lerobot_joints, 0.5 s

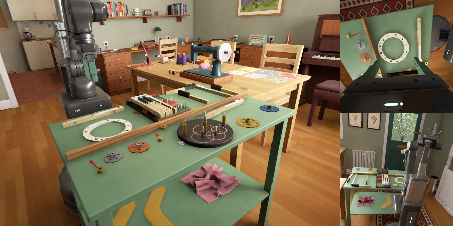R joints -4 26 80 0 73 94, 541 -33 233, 0 0 -100, -100 0 0, 95. Torso joints 421. Base. Camera 1383 -191 410, -79 47 -39, 53 85 -4
{"j1.pos": -3.9, "j2.pos": 26.3, "j3.pos": 80.5, "j4.pos": -0.1, "j5.pos": 73.1, "j6.pos": 94.1, "grip.pos": 86, "t1.pos": 420.7, "forward.pos": 0.0, "left.pos": 0.0, "turn_left.pos": 0.0}

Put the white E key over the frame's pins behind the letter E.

{"j1.pos": -3.9, "j2.pos": 26.4, "j3.pos": 80.4, "j4.pos": -0.1, "j5.pos": 73.1, "j6.pos": 94.1, "grip.pos": 86, "t1.pos": 420.7, "forward.pos": 9.1, "left.pos": 109.6, "turn_left.pos": 0.1}
